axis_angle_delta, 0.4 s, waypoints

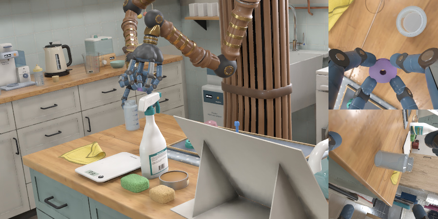R 478 -149 108, 41 81 -42, 77 -5 64, 169, tips 0 -95 179, 95 0 179, 0 94 179, -95 0 179. L 578 77 194, 34 6 -94, -17 -98 -12, 39, tips 0 29 179, 29 0 179, 0 -30 179, -29 0 179. Camera 1559 1820 632, -51 -82 -26, -83 54 -9

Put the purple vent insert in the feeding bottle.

right position: 0.0 0.0 0.0; rotation: -0.95 0.29 -0.06 0.1; gripper: 17.0; thumb: 0.0 0.0 0.0; index: 0.0 0.0 -0.1; middle: 0.0 0.1 -0.1; ring: -0.1 0.0 -0.1
left position: 1.4 -5.8 -1.2; rotation: -0.18 0.98 0.11 15.9; gripper: 2.4; thumb: 0.0 -0.4 -0.2; index: -0.7 0.0 -0.3; middle: 0.0 0.7 -0.3; ring: 0.7 0.0 -0.3
